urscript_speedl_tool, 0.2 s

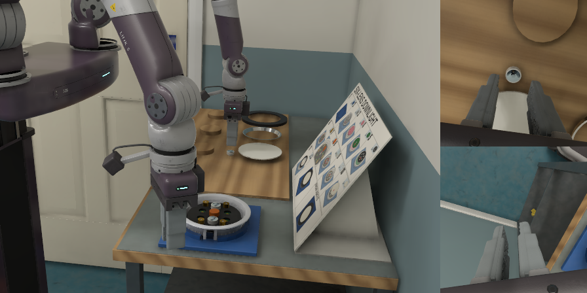R -59 415 674, 1 100 0, -36 0 93, 17. L 53 495 1349, 0 100 0, 9 0 100, 36. Base. Camera 553, 1 36 93, 100 -4 0

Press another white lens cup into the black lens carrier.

speedl(in_tool([0.000, 0.000, 0.000, 0.00, 0.00, 0.00]), a=5) # right
rq_move(209) # right
speedl(in_tool([0.006, -0.002, 0.055, 0.00, 0.00, 0.00]), a=5) # left
rq_move(170) # left
set_base([0.000, 0.000, 0.00])
